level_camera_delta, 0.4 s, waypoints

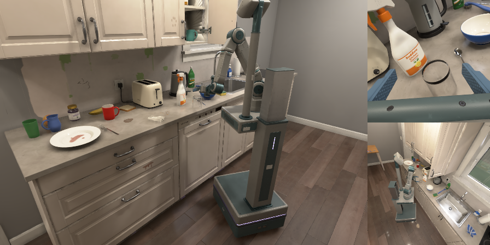R 128 439 1574, -42 34 84, 90 26 34, 110. Base. Camera 1508, 0 40 91, 100 1 0

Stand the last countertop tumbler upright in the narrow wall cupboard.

R506559486511499469500 B500500500
